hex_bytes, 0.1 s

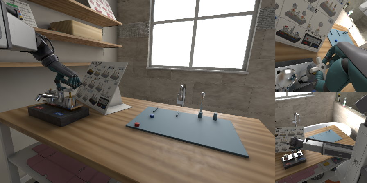R -308 144 596, -2 100 -2, 96 2 29, 2, tips 18 31 104, 18 63 105, 7 32 70, -8 29 64, -17 31 56. Base. Camera 273, 1 22 98, 100 -3 0

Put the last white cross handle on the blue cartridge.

7FF7FF81D8187EB801FFF800800800800800800800800800800800800800800800800800800
